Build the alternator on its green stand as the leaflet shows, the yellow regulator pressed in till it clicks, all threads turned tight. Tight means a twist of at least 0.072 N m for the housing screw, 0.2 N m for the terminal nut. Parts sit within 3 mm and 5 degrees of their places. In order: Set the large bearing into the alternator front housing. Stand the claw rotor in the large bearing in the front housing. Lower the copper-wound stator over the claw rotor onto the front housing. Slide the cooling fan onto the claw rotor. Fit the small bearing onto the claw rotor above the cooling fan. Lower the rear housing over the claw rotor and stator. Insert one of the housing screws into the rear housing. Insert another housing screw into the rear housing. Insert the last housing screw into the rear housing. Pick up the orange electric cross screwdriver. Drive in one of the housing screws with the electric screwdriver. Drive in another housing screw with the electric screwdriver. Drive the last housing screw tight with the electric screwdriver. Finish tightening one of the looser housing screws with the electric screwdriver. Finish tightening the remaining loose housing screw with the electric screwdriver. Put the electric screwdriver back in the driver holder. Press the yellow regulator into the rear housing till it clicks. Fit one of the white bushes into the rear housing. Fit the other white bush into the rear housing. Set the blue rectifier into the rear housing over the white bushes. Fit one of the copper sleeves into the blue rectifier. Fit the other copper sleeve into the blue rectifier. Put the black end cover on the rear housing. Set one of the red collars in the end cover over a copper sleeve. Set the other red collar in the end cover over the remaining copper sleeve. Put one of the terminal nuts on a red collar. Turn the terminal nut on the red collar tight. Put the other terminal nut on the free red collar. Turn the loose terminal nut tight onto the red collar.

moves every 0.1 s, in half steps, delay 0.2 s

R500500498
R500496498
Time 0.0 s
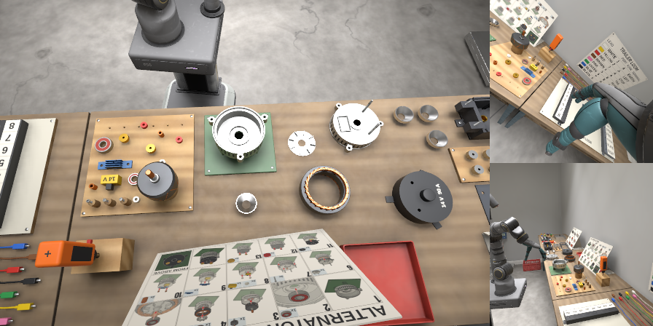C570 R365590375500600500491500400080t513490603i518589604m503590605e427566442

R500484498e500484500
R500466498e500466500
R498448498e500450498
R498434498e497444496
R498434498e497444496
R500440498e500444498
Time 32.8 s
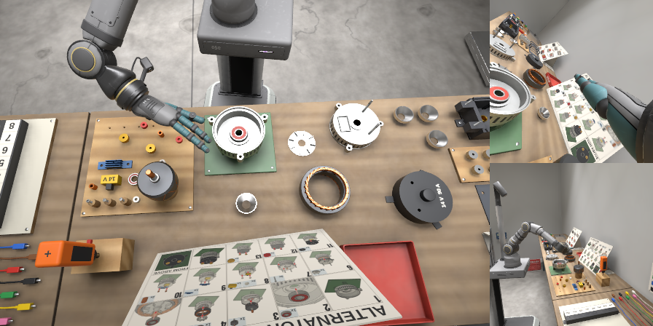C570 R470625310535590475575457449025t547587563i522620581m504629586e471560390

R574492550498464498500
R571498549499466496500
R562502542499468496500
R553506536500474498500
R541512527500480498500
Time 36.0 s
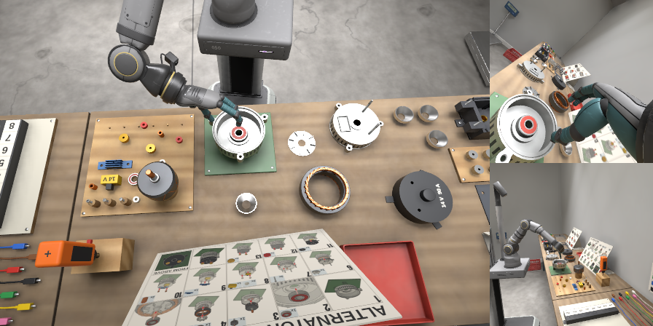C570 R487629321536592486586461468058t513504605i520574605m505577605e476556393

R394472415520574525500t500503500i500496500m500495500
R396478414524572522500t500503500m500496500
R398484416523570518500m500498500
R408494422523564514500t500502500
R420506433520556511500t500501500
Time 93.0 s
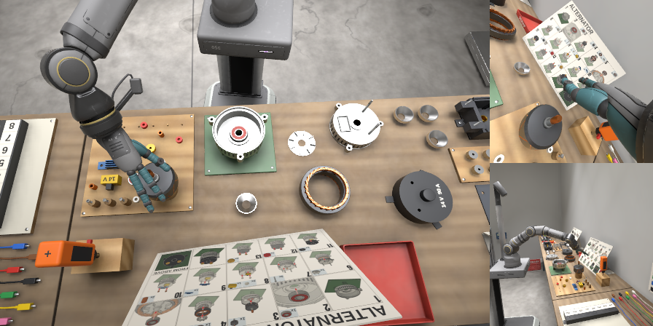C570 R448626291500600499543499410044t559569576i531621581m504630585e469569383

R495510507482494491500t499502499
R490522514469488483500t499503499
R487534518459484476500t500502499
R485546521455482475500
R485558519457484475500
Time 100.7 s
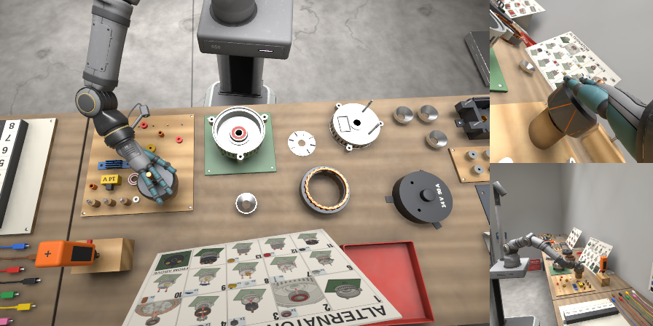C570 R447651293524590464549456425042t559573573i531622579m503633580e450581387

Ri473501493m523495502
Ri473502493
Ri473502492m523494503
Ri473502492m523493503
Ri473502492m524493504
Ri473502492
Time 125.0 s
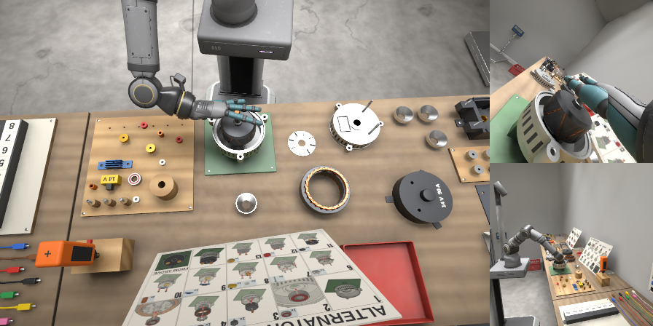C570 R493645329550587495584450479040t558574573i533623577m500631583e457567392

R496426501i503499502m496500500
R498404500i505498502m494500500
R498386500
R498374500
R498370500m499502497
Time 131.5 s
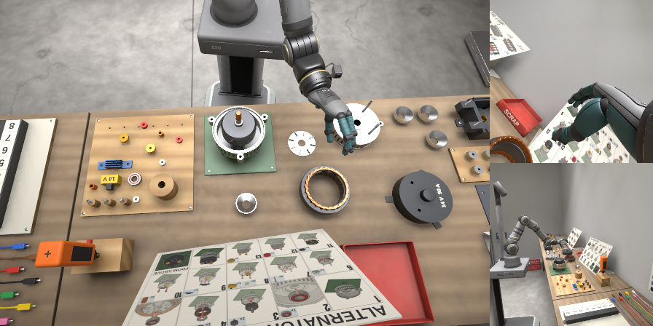C570 R549623304522570432522428434055t513505605i518573606m504574605e505550401

R496614501t500501500i500499500m500498500
R498596500t500510500i499493500m500495500
R498574500500500498500t500496500i500502500m500498500
R498554500t500497500
R498532500
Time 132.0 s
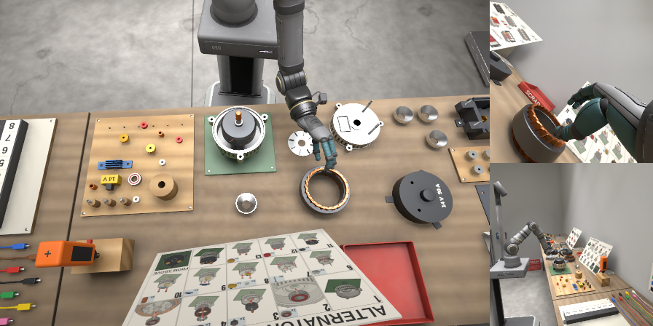C570 R549647304522570432522428434046t513511605i518569605m504571605e512564386

hold
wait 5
R496498501
hold
hold
R498500498
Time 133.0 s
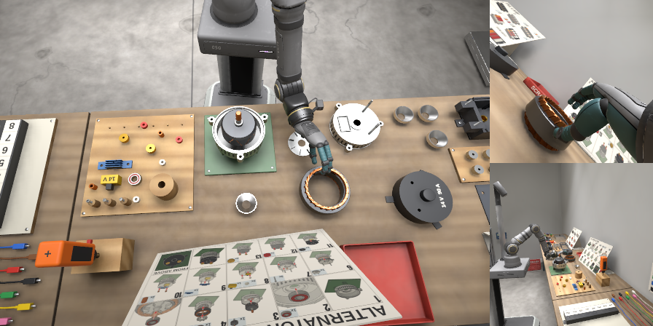C570 R549654304523569432521428434049t513508605i518571605m504570605e514570382

hold
hold
R498518500
R498534500
R498546500
R498540500
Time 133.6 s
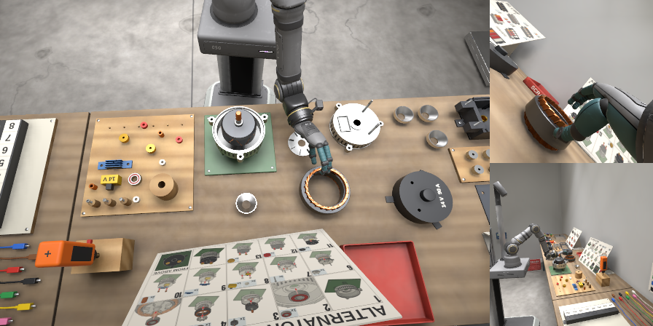C570 R549655304523569432521428434049t513508605i518571605m504570605e514570381

R498526500
hold
hold
Rt500502500i500497500m500497500
Rt500505500i500494500m500495500
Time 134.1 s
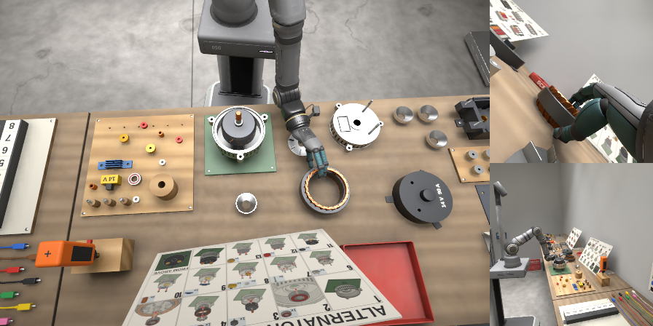C570 R548662304523569432521428434049t513509605i518571605m504570605e515576378

hold
Rt500505500i500495500m500495500
Rt500504500i500495500m500495500
Rt500504500m500495500
Rt500504500i500495500m500496500
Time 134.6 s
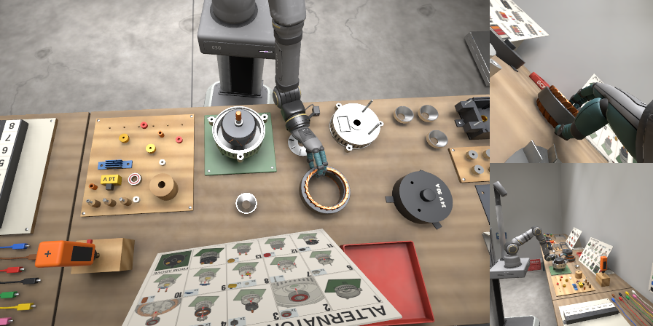C570 R549662304523569432521428434038t513514605i518564605m504565605e515576378

Rt500504500i500496500m500496500
R498500500t500505500i500496500m500496500
Rt500505500i500501500m500496500
Rt500505500m500495500
Rt500504499i500497500m500499500
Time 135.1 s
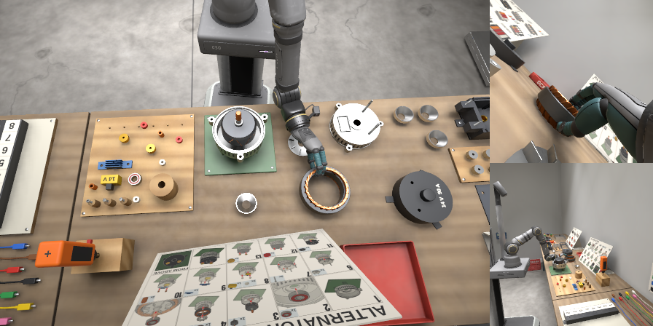C570 R549662304523569432521428434027t513519605i518559605m504558605e515576378

Rt501512497i500489498m500497499
Rt501516495i499487497m500495498
Rt501514496
Rt501516495i499487496m500493497
Rm500492497
Ri500487497
Rt501516495
Rt501517495
R498498500t502520493i500485496m500492497
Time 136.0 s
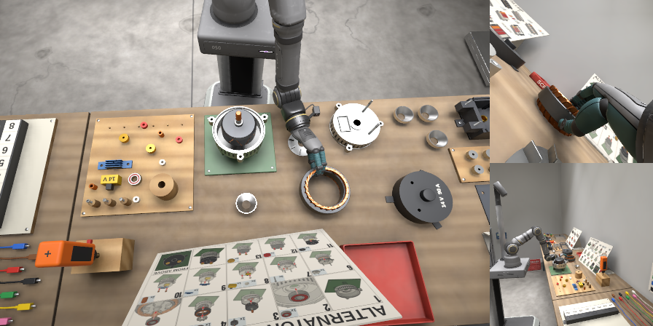C570 R549662304523570432522429433021t513523604i517557605m504557605e515576378

R498488500498500500500
R496474503
R493452505t501521493
R483430509498496498500
R466412516496492499500i500489496
R448398527496488499500t505524492
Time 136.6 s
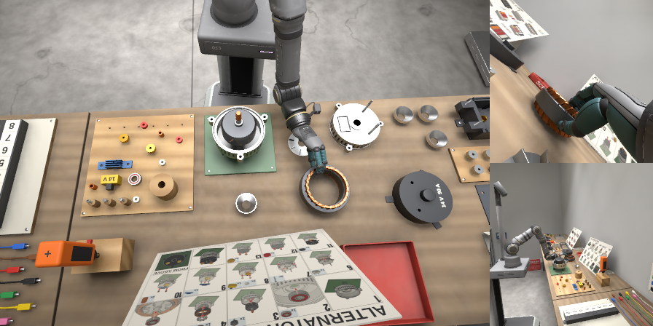C570 R548659305522571433522429433021t511521604i518555605m504555605e515573380

R429396536496484499500
R416398545496482499500
R407408548498478498500
R403414551498478498500t508523492m500492496
R399418552497476496500
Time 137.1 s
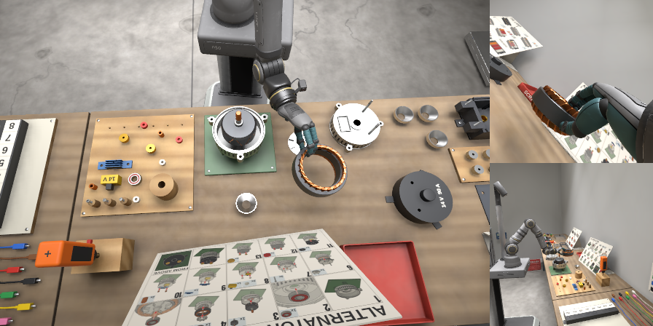C570 R536640311528571435529429435021t509522604i518554604m504556606e505557391

R397420552495476497500
R393424551495476497500
R393428553495474497500
R391432553497474496500
R392438555497474496500
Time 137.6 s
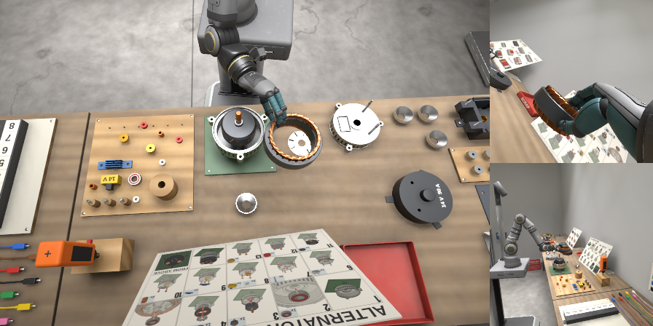C570 R516624322539571441539429441020t512522604i518554605m504556605e493546407

R393448553498476498500
R399460550498476498500
R410482544498478498500
R425502537499482496500
R448532527499488496500t506522493i499490497
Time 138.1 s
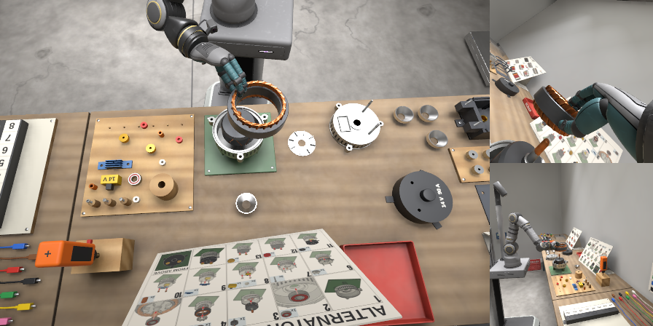C570 R496614332547571448549429448020t512522604i518554605m504556605e487544415

R468552516497492496500
R485564507
R492564501e484532432
R498552500e489528445
R498540502
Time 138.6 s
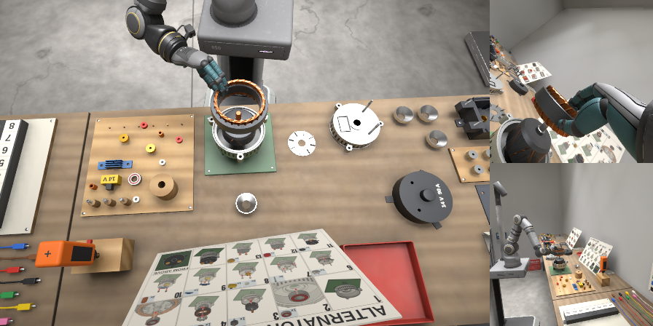C570 R486621337552571452553429453021t514522604i518555605m504556605e482548406

R498522502
hold
hold
hold
hold
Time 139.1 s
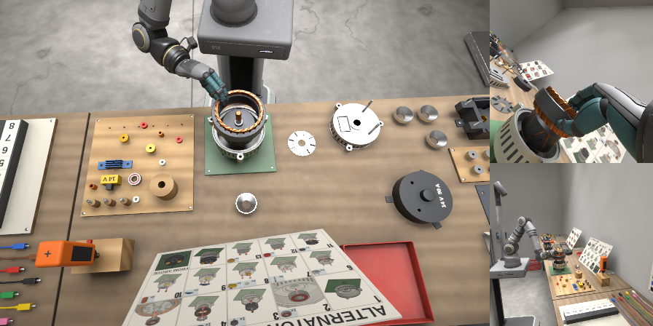C570 R486630337552571452553429453021t515521604i518555605m504556605e480552398

Rt502523492
hold
R500492502
hold
hold
hold
